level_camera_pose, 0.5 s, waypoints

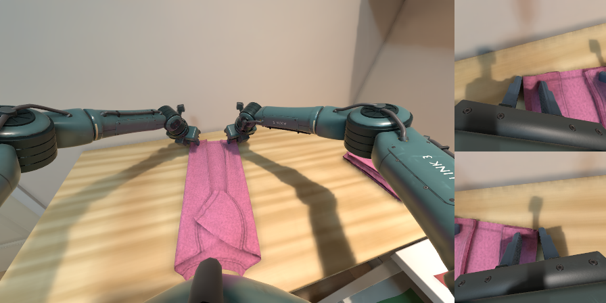R 27 405 586, -24 82 52, 90 -1 43, 33. L -147 405 570, 16 82 55, 97 -1 -26, 33. Base. Camera 1204, 0 62 78, 100 0 0
R507601397476582552590499543033 L463601392516582555597499474033 B500500500

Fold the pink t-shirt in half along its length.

R507602396476582551590500543028 L463603392516582555596499473027
